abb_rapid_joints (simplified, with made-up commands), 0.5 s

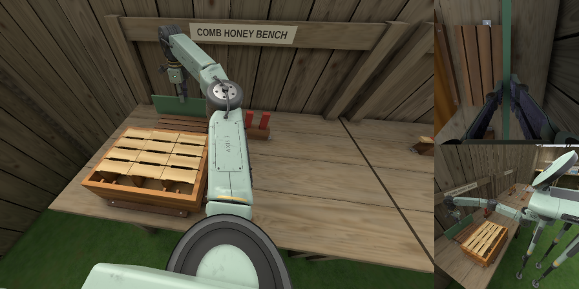R joints -1 103 -85 43 -84 103 -44, 844 268 136, 0 0 -100, 100 0 0, 12. Torso joints 612. Base. Head 8 49. Camera 234 11 519, 65 9 -75, 14 -99 0
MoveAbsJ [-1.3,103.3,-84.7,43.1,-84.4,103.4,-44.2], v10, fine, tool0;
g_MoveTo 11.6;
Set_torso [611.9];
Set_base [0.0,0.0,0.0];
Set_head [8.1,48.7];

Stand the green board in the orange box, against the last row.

MoveAbsJ [-1.4,112.2,-81.0,43.4,-80.2,112.1,-41.3], v300, fine, tool0;
g_MoveTo 0.3;
Set_base [-0.3,0.1,0.0];
